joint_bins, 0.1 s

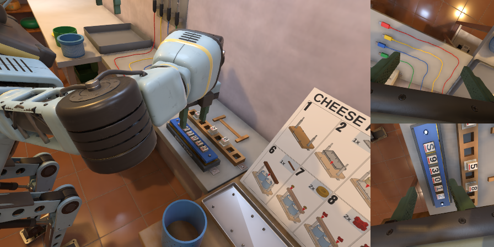R joints 14 113 27 105 111 -87 126, 459 -451 106, 0 1 -100, 98 -20 0, 58. L joints 162 11 -89 72 -58 107 -114, 498 33 289, 0 0 -100, 0 100 0, 110. Torso joints 260. Base. Camera 71 -757 506, 58 50 -64, 71 -70 10

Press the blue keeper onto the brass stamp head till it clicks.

139 122 126 127 126 117 125 134 128 128 128 128 128 128 128 255 128 128 128 128
